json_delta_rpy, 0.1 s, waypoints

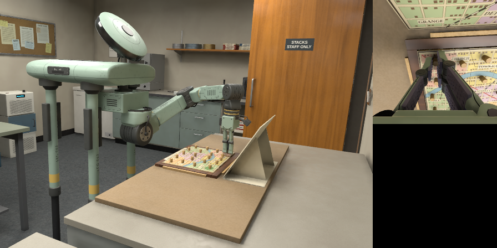R 619 117 53, 0 0 -100, -6 -100 0, 8. Base. Camera 950 -1096 403, -40 90 -20, 91 41 4

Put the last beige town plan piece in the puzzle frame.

{"arm": {"position": {"x": 0.0, "y": -0.1, "z": -1.7}, "rotation": {"roll": 0.3, "pitch": -0.1, "yaw": 0.8}, "grip": 0.00}, "base": {"forward": -0.6, "left": -0.3, "turn_left": 0.0}}
